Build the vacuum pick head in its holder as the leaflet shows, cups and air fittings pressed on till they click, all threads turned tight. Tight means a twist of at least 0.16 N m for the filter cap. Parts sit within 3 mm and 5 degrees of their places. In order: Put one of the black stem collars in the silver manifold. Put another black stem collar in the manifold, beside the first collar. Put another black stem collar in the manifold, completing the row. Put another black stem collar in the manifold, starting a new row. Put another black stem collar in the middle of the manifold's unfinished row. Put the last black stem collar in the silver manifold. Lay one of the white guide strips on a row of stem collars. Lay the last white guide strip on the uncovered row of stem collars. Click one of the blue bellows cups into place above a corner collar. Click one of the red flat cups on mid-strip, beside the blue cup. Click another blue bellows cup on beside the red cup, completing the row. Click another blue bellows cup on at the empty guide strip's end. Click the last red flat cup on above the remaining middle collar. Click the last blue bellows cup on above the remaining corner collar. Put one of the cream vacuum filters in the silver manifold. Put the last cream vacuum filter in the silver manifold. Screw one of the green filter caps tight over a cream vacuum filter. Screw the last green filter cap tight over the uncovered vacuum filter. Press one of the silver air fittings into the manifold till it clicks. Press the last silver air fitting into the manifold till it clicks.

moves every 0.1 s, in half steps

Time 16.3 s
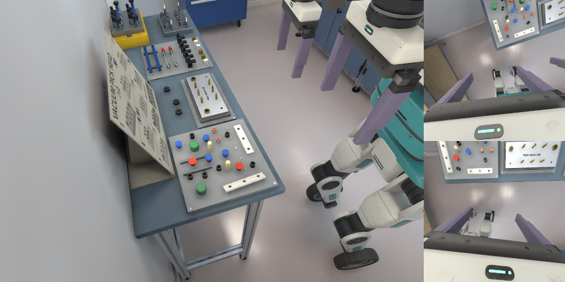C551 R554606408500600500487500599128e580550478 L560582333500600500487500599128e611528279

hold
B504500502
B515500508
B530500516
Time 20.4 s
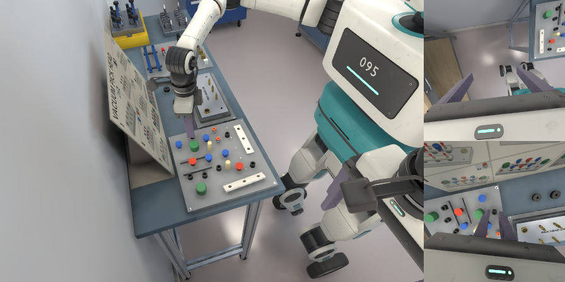C551 R480654384500600500505500600026e512572451 L554601278500600500470500595128e615548237

R500534500502500501500e498504495
R500524500e498502495
R500510500
hold
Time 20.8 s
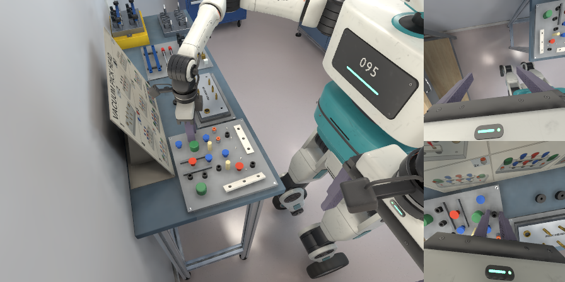C551 R480659384500600500505500600026e512573450 L554601278500600500470500595128e615548237

hold
R500500500500500500483
hold
hold
hold
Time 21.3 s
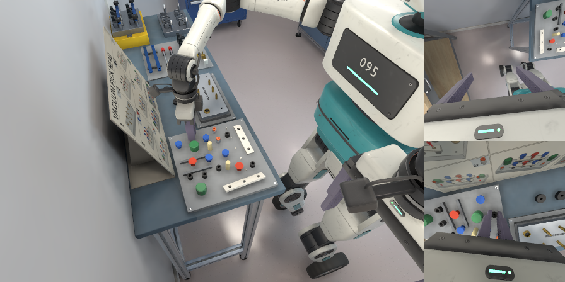C551 R480659384500600500505500600015e512573450 L554601278500600500470500595128e615548237

hold
R500500500500500500494
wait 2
R500478500
R499454502
R500430509
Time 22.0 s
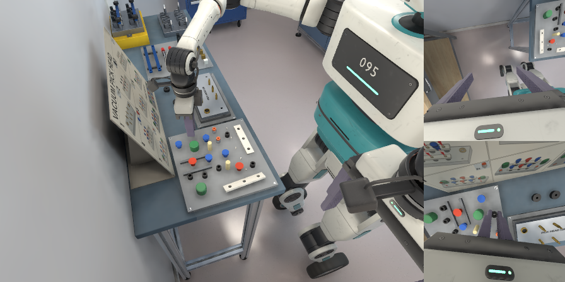C551 R480652385500600500505500600015e512571450 L554601278500600500470500595128e615548237

R500422524
R500444557
R502476587
R502494600
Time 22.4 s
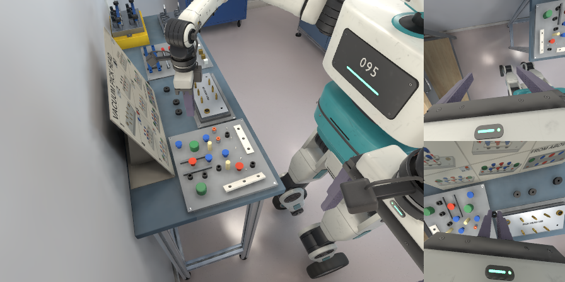C551 R480642399499600500505500600015e518568461 L554601278500600500470500595128e615548237

R502500602e545504569
R502500602
R502500600
R502502600
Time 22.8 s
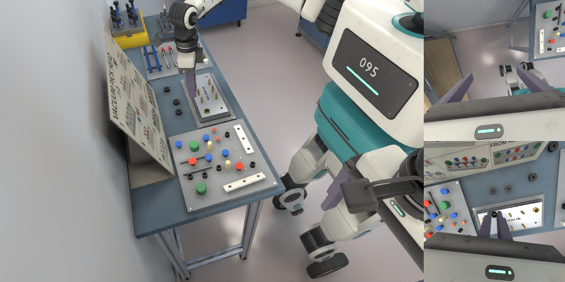C551 R480642421500600500505500600015e529570476 L554601278500600500470500595128e615548237

R500502601
R499502598
R501506589
R501518560
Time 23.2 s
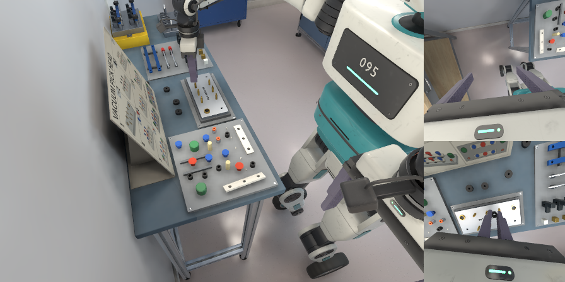C551 R481643441500600500505500600015e540574486 L554601278500600500470500595128e615548237

R501526531
R500518513
hold
hold
hold
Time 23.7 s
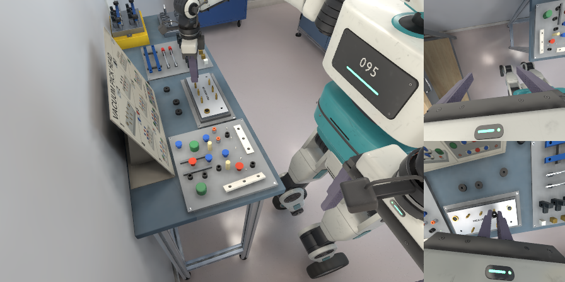C551 R481646444500600500505500600015e542575488 L554601278500600500470500595128e615548237

R498502499
R498506499
R498508499
R500510500
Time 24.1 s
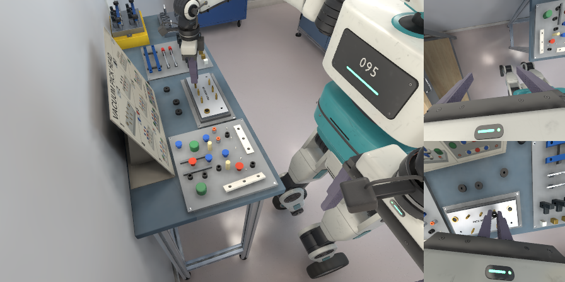C551 R480647444500600500505500600015e542575487 L554601278500600500470500595128e615548237

R500512500
R500512500
R500510500
R500510500
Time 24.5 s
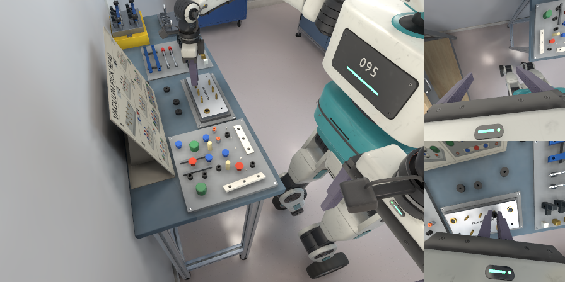C551 R480650444500600500505500600015e541576487 L554601278500600500470500595128e615548237

R500510500
R500512500
R500512500
R500512500
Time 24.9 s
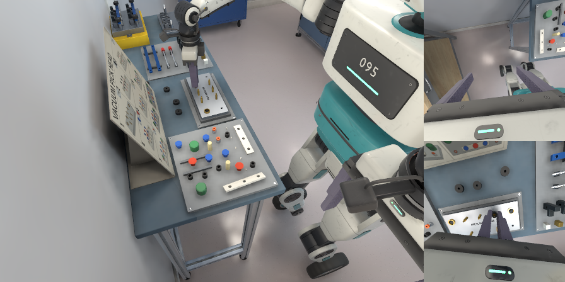C551 R480652444500600500505500600015e541576487 L554601278500600500470500595128e615548237

R500512500
R500510500
R500510500500500500511
hold
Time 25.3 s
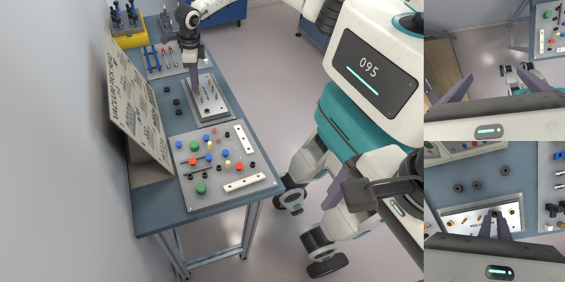C551 R480655444500600500505500600015e541577487 L554601278500600500470500595128e615548237

hold
hold
hold
hold
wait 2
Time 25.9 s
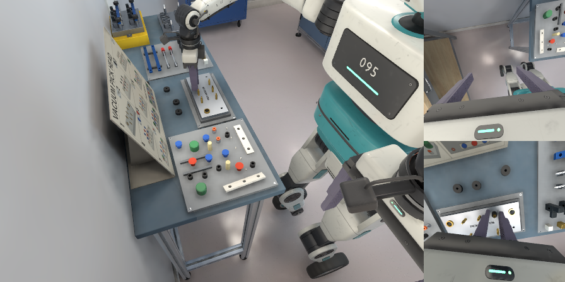C551 R480655444500600500505500600026e541577487 L554601278500600500470500595128e615548237

R500478500
R502456496
R513444477e501480498
R523446454e494482495
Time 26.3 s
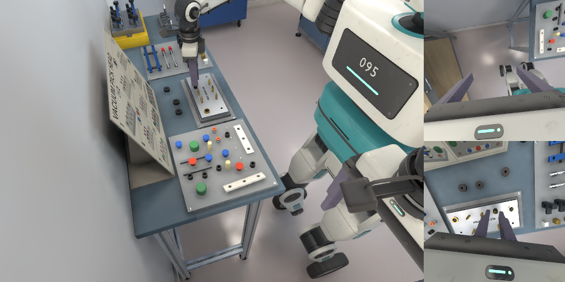C551 R482647442500600500505500600026e541575487 L554601278500600500470500595128e615548237

R533468429500504500500e485486489
R542494414499508497500
R544502410499508497500
R544502408500506500500
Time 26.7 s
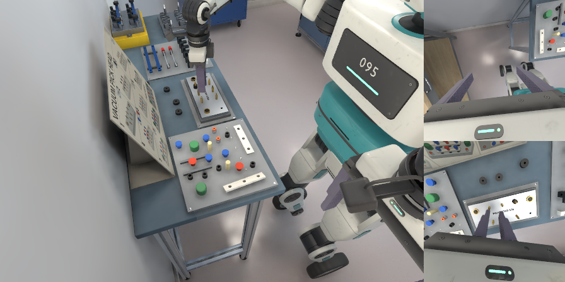C551 R490643424500600500509500600026e536572483 L554601278500600500470500595128e615548237

R544502408500506500500
R544502408498508499500
R544504408498508499500e456482451
R544508410498508499500e455480444
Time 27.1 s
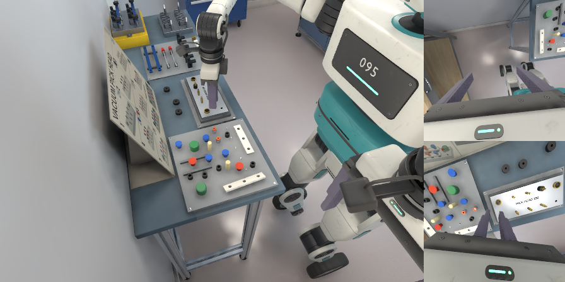C551 R500644404500600501515499599026e526569474 L554601278500600500470500595128e615548237

R542512414498508499500e457484441
R539518421498506499500
R530518439498506499500
R521514459498508499500
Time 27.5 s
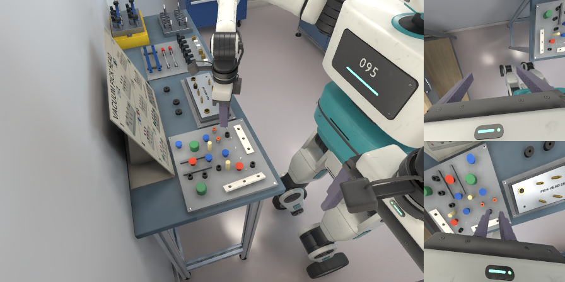C551 R508647387500600501520499598026e518567460 L554601278500600500470500595128e615548237

R510508478
hold
hold
hold
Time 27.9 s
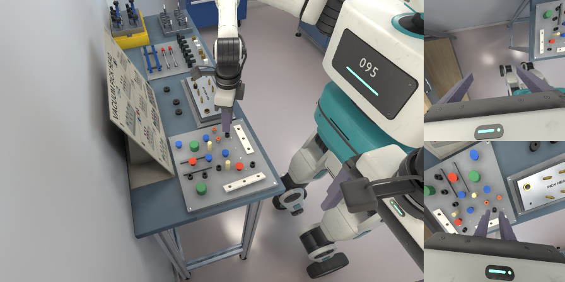C551 R509648384500600500522500597026e516567458 L554601278500600500470500595128e615548237

R500514500
R500530500
R499538502
R499538502
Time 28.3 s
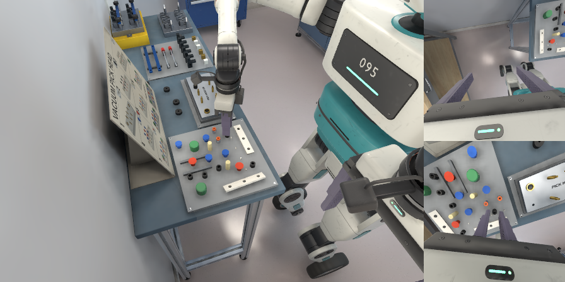C551 R509653384500600500522500598026e516570458 L554601278500600500470500595128e615548237

R500532500
R500524500
R500512500
hold
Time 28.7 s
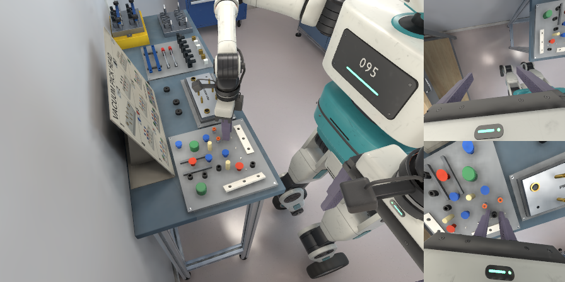C551 R509659385500600500522500598026e515572457 L554601278500600500470500595128e615548237

hold
R500500500500500500483
hold
hold
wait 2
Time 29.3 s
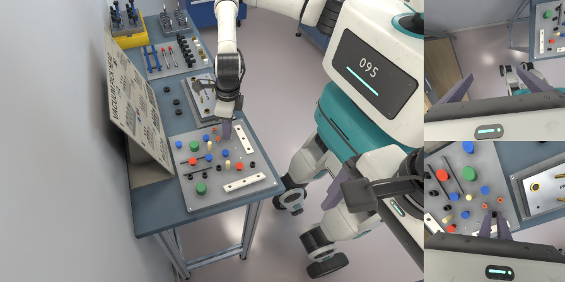C551 R509659385500600500522500598014e515572457 L554601278500600500470500595128e615548237

hold
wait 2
R500476500
R499448502
R493426515
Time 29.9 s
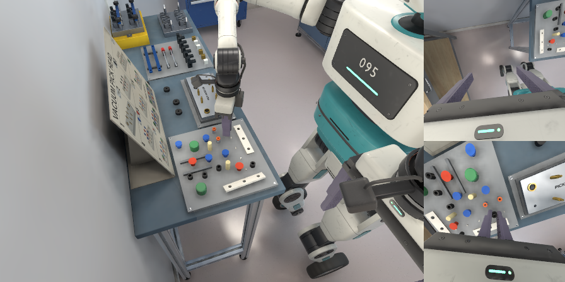C551 R509655385500600500522500598014e516570458 L553601278500600500470500595128e615548237

R485422533e524466533
R468448560e535484553
R455482585e541508563
R449498597e547518566
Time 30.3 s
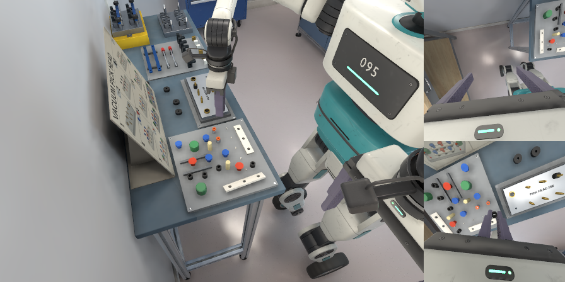C551 R502642397500600499522501598014e523567469 L554601278500600500470500595128e615548237

R448502599e547514557
R449500597
R450500596
R450502596
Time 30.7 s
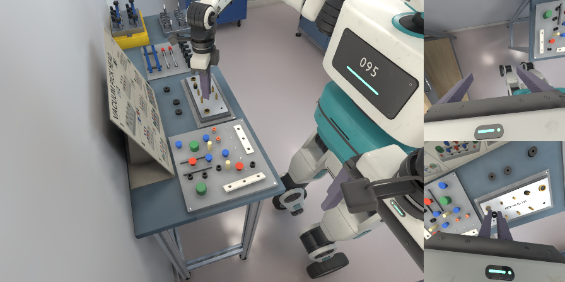C551 R491642419501600499522501598014e534571481 L554601278500600500470500595128e615548237

R453506588
R468518560
R482526534
R493520515
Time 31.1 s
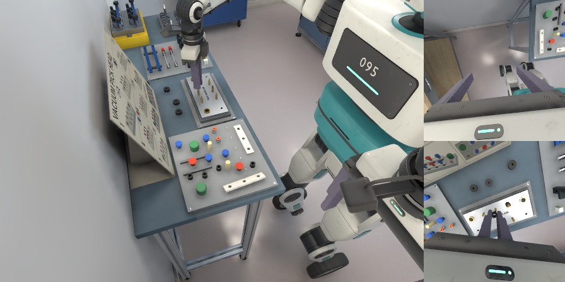C551 R484645433501600500522500598014e538574485 L554601278500600500470500595128e615548237

hold
hold
hold
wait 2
R498500499
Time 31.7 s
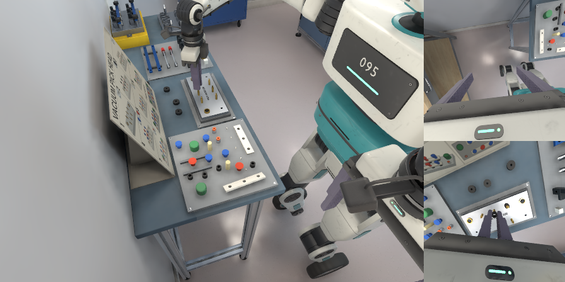C551 R484646433500600500522500598014e538574485 L554601278500600500470500595128e615548237

R498504499
R501508498
R501510498
R500510500
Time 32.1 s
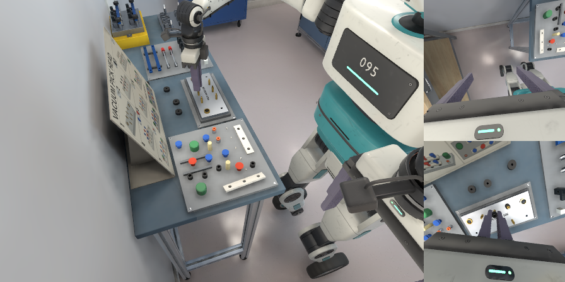C551 R484648433500600500522500598014e538574485 L554601278500600500470500595128e615548237

R500512500
R500512500
R500512500
R500510500
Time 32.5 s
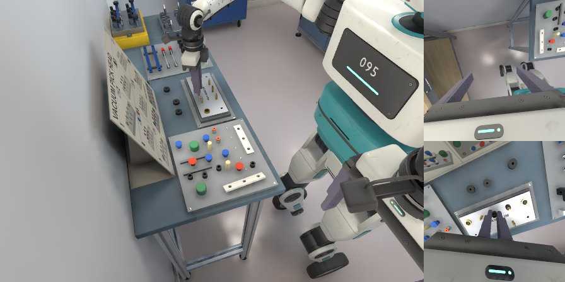C551 R484650433500600500522500598014e538575485 L554601278500600500470500595128e615548237

R500510500
R500512500
R500512500
R500512500
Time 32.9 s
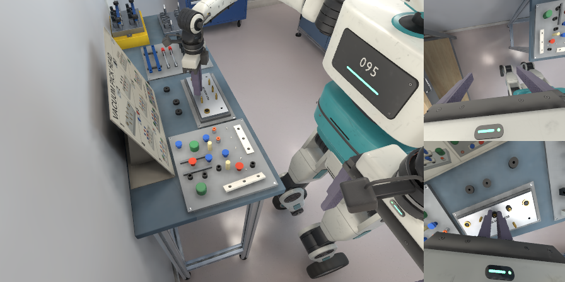C551 R484653433500600500522500598014e537575485 L554601278500600500470500595128e615548237

R500512500
R500510500500500500512
hold
hold
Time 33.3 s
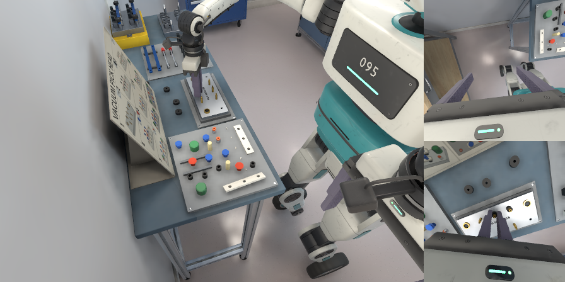C551 R484655433500600500522500598020e537576484 L554601278500600500470500595128e615548237

hold
hold
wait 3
R500476500
R500452496
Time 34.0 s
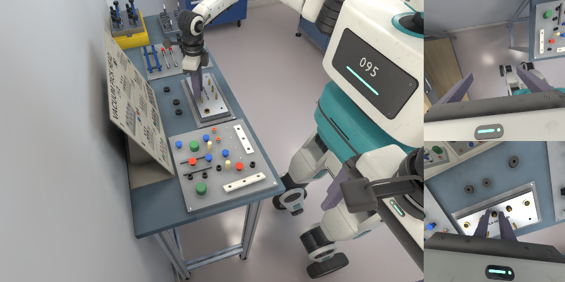C551 R484654433500600500522500598026e538575485 L554601278500600500470500595128e615548237

R507444470e493476492
R514452440
R519470414500496500500
R522492400500494500500
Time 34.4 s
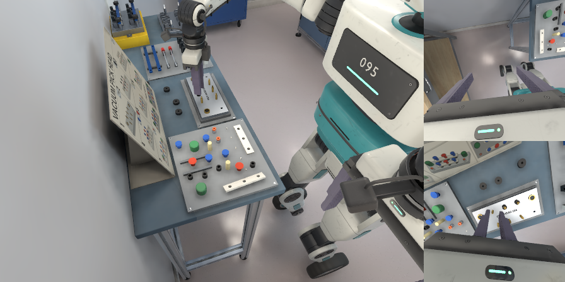C551 R486643421500600500521500598026e533571480 L554601278500600500470500595128e615548237

R523502396500494500500
R524502394500494500500
R522502394498494499500e450480431
R522502395498494499500
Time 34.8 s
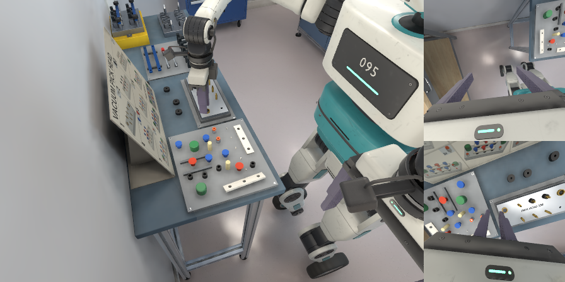C551 R491643401500600500517500599026e521567466 L554601278500600500470500595128e615548237

R523500396498494499500
R524502394500492500500
R523504396500492500500
R523506396497494501500
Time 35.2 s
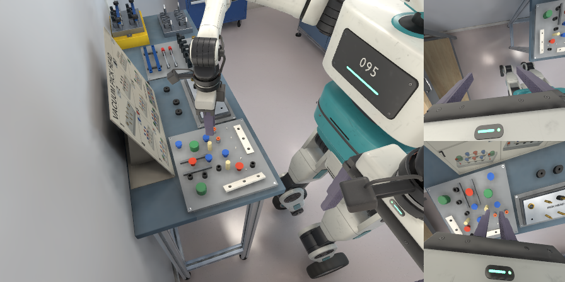C551 R496644375500600501511499599026e512566447 L554601278500600500470500595128e615548237

R522512400497494501500e478498413
R521518406498494499500e485498414
R516518426498494499500e490508431
R510516450497494501500
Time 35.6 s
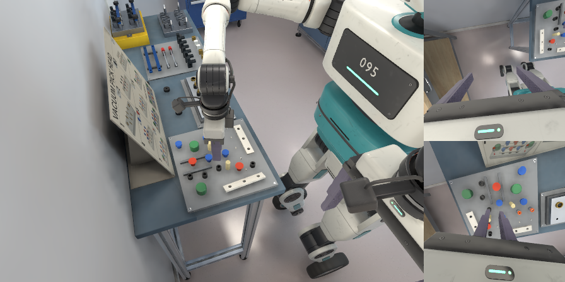C551 R501647355501600501507499600026e508566428 L554601278500600500470500595128e615548237

R505508476
R501502494500498500500
hold
R500500500
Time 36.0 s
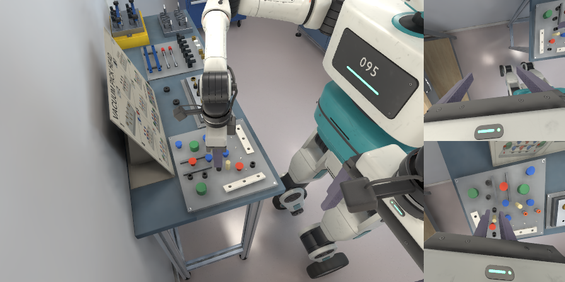C551 R501648352500600500505500600026e508567425 L554601278500600500470500595128e615548237

hold
hold
hold
R499500502
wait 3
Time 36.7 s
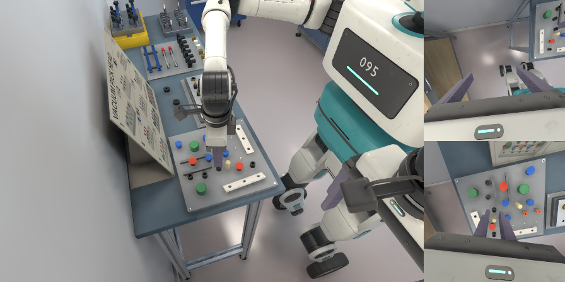C551 R501648352500600500505500600026e508567425 L554601278500600500470500595128e615548237

R502514501
R502530501
R500538500
R500540500
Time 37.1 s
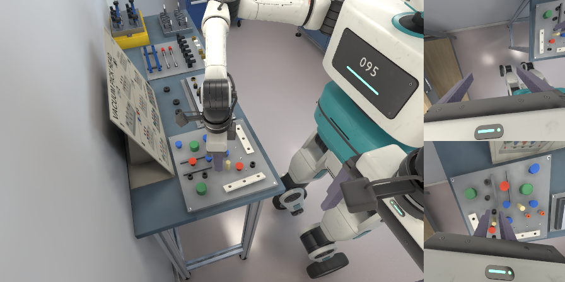C551 R502654352500600500505500600026e507570425 L554601278500600500470500595128e615548237

R500534500
R500524500
hold
R500502500
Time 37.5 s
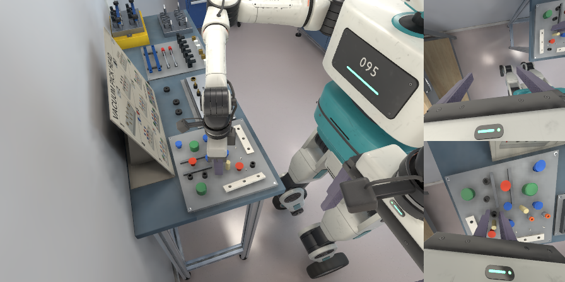C551 R502659352500600500505500600026e507573424 L554601278500600500470500595128e615548237

hold
R500500500499500502483
hold
R500500500500500500500
hold
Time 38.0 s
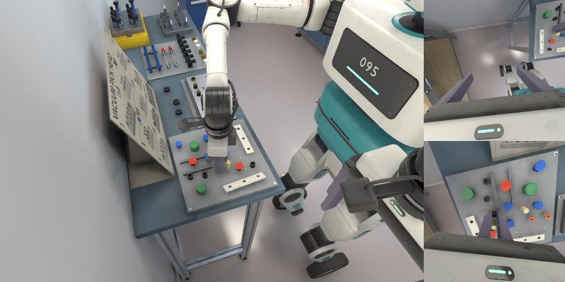C551 R502659352500600500505500600015e507573425 L554601278500600500470500595128e615548237

hold
hold
R500500500500500500494
hold
R500500500500500500504
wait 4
R500478500
R499452502
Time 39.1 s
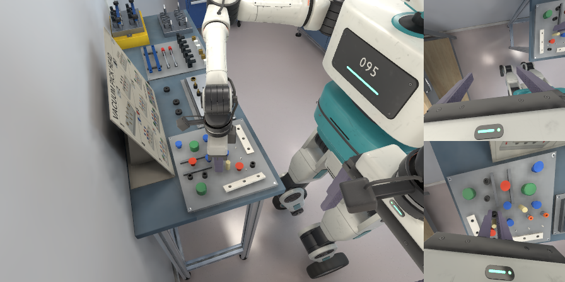C551 R502655352500600500505500600015e507572425 L553601278500600500470500595128e615548237

R498430510
R495424526
R489446557e511470558
R483476585e515484582
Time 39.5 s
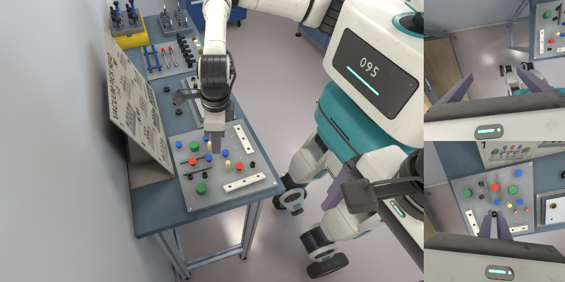C551 R500642361499600500505501600015e509565433 L554601278500600500470500595128e615548237

R479494598e519498588
R478498600
R480500601
R480502601
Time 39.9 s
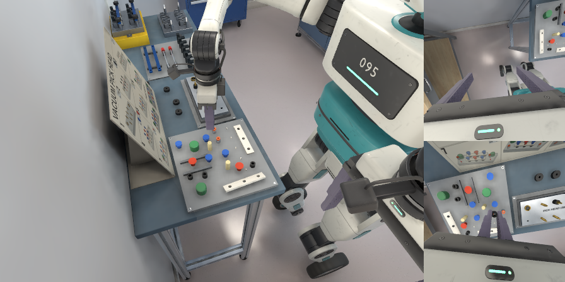C551 R495642383500600499505501600015e514565453 L554601278500600500470500595128e615548237

R480502601
R478500600
R478500600e546508567
R480500601e549506562
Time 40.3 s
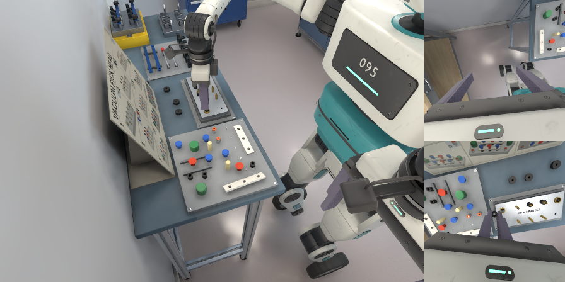C551 R491642405500600499505501600015e524568471 L554601278500600500470500595128e615548237

R480502596
R482506587
R488518560
R494526532
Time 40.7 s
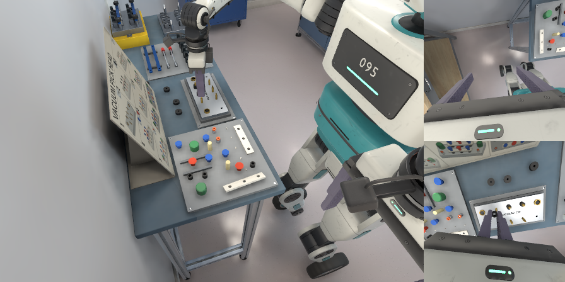C551 R488645422500600500505500600015e533572481 L554601278500600500470500595128e615548237

R497518512
hold
R500500500
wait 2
R500504500
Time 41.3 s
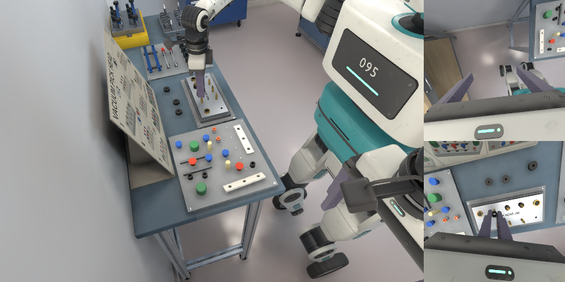C551 R487646422500600500505500600015e534572481 L554601278500600500470500595128e615548237

R500506500
R500508500
R500510500
R500512500
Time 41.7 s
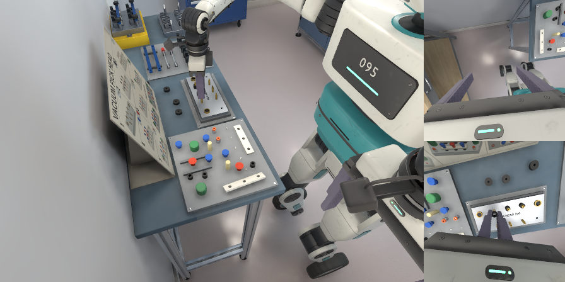C551 R487648422500600500505500600015e534573481 L554601278500600500470500595128e615548237

R500512500
R500512500
R500510500
R500510500
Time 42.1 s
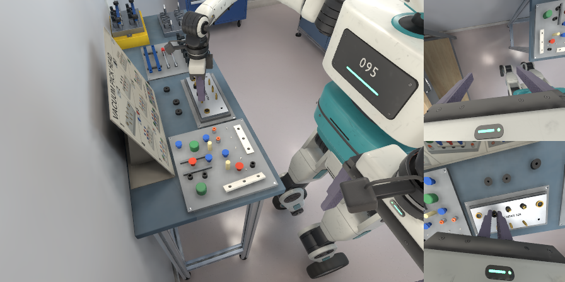C551 R487650422500600500505500600015e534574481 L554601278500600500470500595128e615548237

R500512500
R500512500
R500510500
R500510500
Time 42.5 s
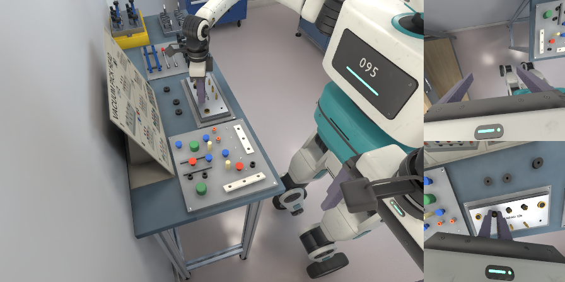C551 R487653422500600500505500600015e533574481 L554601278500600500470500595128e615548237

R500512500500500500511
R500508500
hold
R500500500
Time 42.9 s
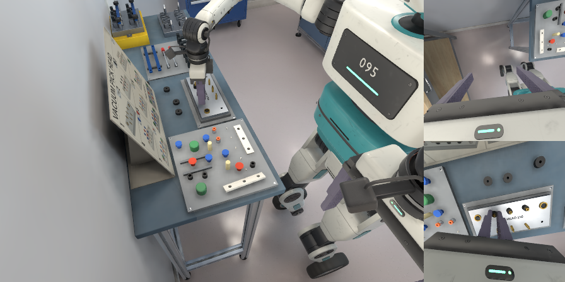C551 R487655422500600500505500600023e533575481 L554601278500600500470500595128e615548237

hold
hold
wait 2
R500478500
R502454496
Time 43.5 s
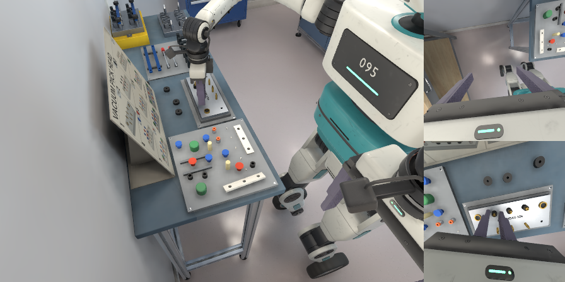C551 R487653423500600500505500600026e533574481 L554601278500600500470500595128e615548237

R513444475
R529450452e485478484
R541470431e475474473
R549492417
